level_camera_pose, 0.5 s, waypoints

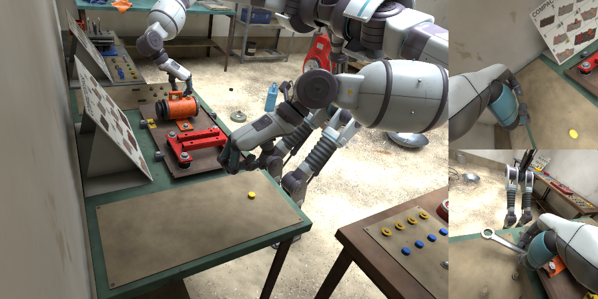R -133 555 1217, 5 98 20, 97 1 -26, 14, tips 21 40 153, 34 74 154, 9 75 154. L 99 436 539, 0 100 0, 93 0 36, 10, tips 24 -37 133, 26 -80 135, 9 -54 93. Base. Camera 608, 7 57 82, 99 -12 0
R467639554505598520597501474014t500500500i500500500m500500500 L525609385500600500593500536010t500500500i500500500m500500500 B500500500

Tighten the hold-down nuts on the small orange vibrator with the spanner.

R467639553505598520597501474001t503523492i498491497m499490496 Lm500500499
